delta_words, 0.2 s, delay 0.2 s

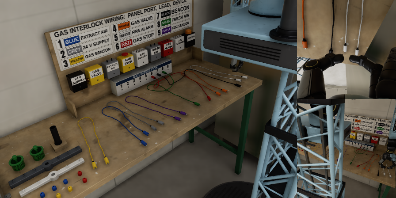R 479 677 1357, 11 99 -1, 63 -7 77, 13, tips 0 -19 158, 30 124 157, 0 18 159, -30 125 157. Base. Camera 757, -5 53 85, 100 9 0

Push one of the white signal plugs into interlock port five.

R left 8 down 53 away 8 cw 1t500499500i500500500m500500500r500500500 B500500500
